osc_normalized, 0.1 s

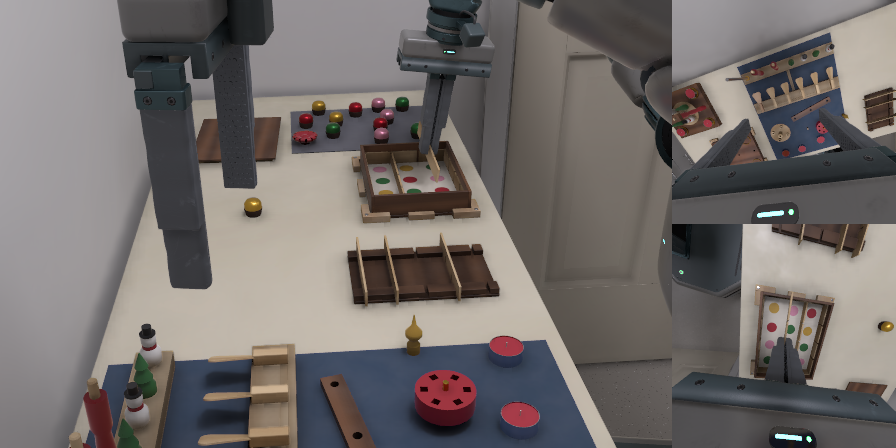R 444 -233 76, 13 0 -99, 98 18 13, 2. L 583 431 303, 0 0 -100, 0 -100 0, 128. Base. Camera 438 910 563, 11 -87 -48, -99 -12 -3

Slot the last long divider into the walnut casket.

[0.003, 0.000, -0.018, 0.000, 0.000, 0.000, 1.00, 0.000, 0.000, 0.000, 0.000, 0.000, 0.000, -1.00, 0.000, 0.000, 0.000]
